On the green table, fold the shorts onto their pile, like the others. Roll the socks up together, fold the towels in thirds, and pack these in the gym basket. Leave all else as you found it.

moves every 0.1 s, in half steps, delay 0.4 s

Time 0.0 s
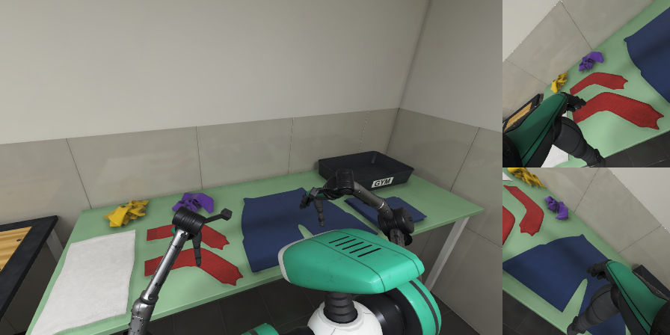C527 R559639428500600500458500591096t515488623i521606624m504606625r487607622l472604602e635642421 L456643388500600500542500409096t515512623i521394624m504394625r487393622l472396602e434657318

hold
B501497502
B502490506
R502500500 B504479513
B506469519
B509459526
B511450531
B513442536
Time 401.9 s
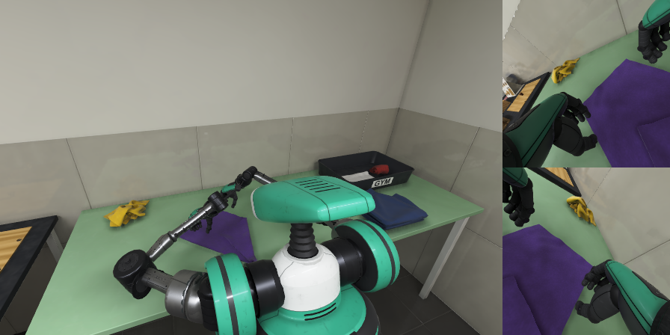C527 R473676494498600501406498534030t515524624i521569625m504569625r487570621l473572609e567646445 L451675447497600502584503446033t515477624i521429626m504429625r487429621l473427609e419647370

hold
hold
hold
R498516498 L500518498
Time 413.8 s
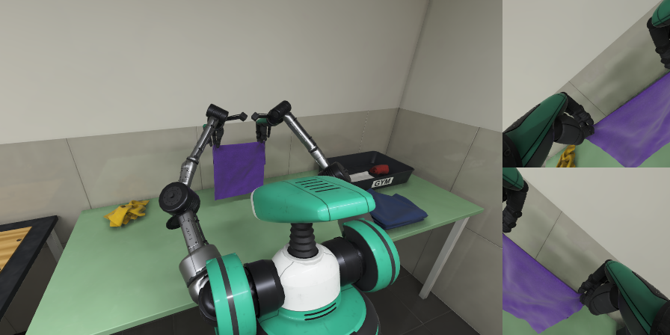C527 R512594509491597520460478589000t512539624i522551626m503551625r488547622l472549609e580609445 L464594491493598521528522406000t516461625i521447626m505449625r487453622l472451609e448602395

hold
hold
hold
hold
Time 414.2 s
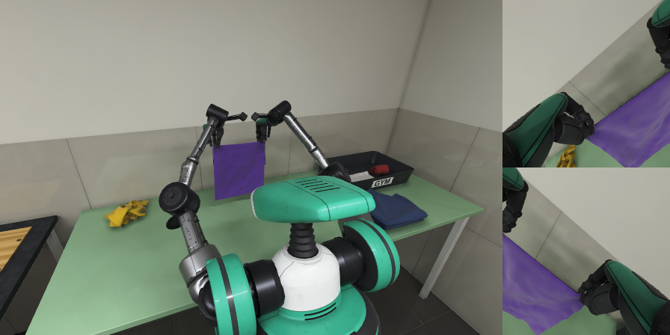C527 R512594509491597520460478589000t512539624i522551626m503551625r488547622l472549609e580609445 L464594491493598521528522406000t516461625i521447626m505449625r487453622l472451609e448602395

hold
hold
hold
hold
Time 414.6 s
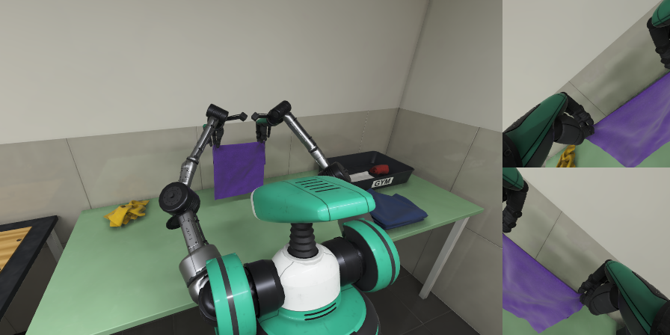C527 R512594509491597520460478589000t512539624i522551626m503551625r488547622l472549609e580609445 L464594491493598521528522406000t516461625i521447626m505449625r487453622l472451609e448602395

B500498500
B500494500
B500488500
R506498501 B500483500
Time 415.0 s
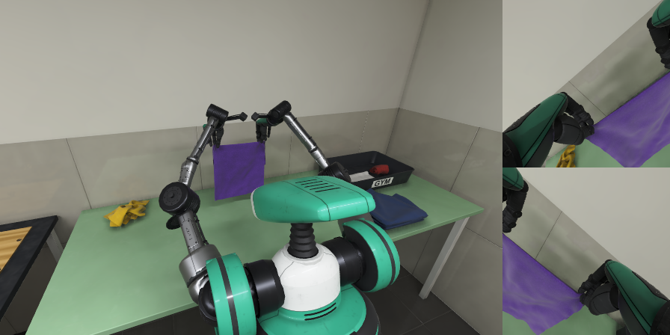C527 R512594509491597520460478589000t512539624i522551626m503551625r488547622l472549609e580609445 L464594491493598521528522406000t516461625i521447626m505449625r487453622l472451609e448602395

B500477501
B501472501
B501466501
B501462500
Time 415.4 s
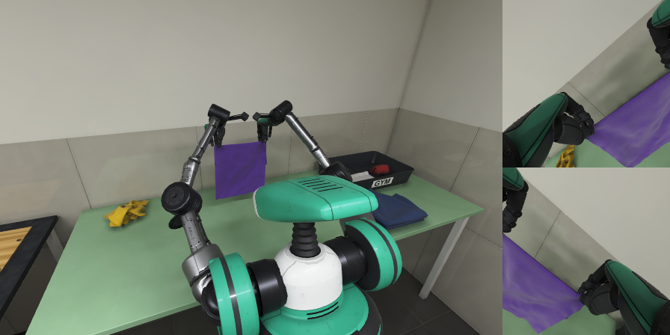C527 R515594510491597521460478589000t512539624i522551626m503551625r487547622l472549609e582609446 L467594492493598521528522407000t516461625i521447626m505449625r487453622l472451609e450602395

B500457501
B501452501
B501447501
B501444501
